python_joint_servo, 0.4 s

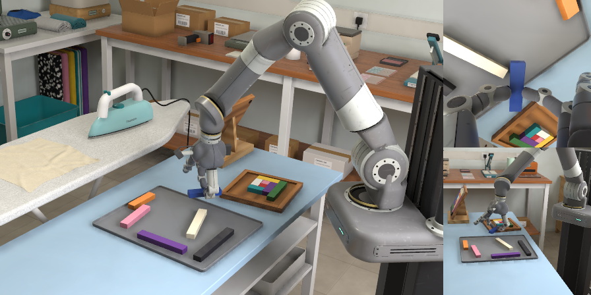R joints 4 27 -33 119 6 39 24, 461 -284 851, 3 -13 -99, 18 -97 14, 17, tips 0 -22 158, 30 114 166, 0 18 160, -30 110 168. Torso joints 686. Base. Camera 654 1381 1698, -13 -91 -39, -99 12 5
arm.servo_j([0.070, 0.474, -0.572, 2.068, 0.106, 0.677, 0.411])
arm.gripper.move(0.017)
arm.move_thumb(0.000, -0.022, 0.158)
arm.move_index(0.030, 0.114, 0.166)
arm.move_middle(0.000, 0.018, 0.160)
arm.move_ring(-0.030, 0.110, 0.168)
torso.move(0.686)
base.move(0.000, 0.000, 0.000)

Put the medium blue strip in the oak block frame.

arm.servo_j([0.131, 0.470, -0.750, 2.178, 0.177, 0.665, 0.640])
arm.gripper.move(0.002)
arm.move_thumb(0.000, -0.020, 0.157)
arm.move_index(0.030, 0.117, 0.163)
arm.move_middle(0.000, 0.014, 0.158)
